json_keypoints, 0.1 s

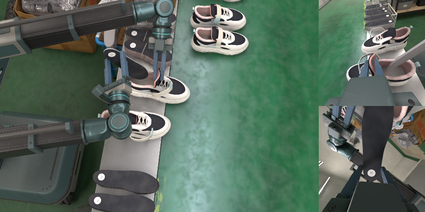R 587 228 242, -25 96 -12, -81 -28 -52, 52. L 726 240 122, 2 -78 -62, -100 1 -5, 14. Camera 789 -225 1087, -4 34 -94, 99 12 0
{"right": {"points": [617.0, 113.0, 256.3, 616.2, 238.2, 260.2, 558.1, 218.4, 223.0]}, "left": {"points": [723.4, 333.6, 196.6, 709.0, 240.2, 120.8, 743.0, 239.8, 122.5]}}

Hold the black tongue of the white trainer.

{"right": {"points": [640.2, 121.6, 246.0, 620.0, 244.4, 238.5, 569.2, 215.2, 204.0]}, "left": {"points": [723.3, 333.7, 196.8, 711.2, 240.2, 121.1, 740.8, 239.9, 122.6]}}
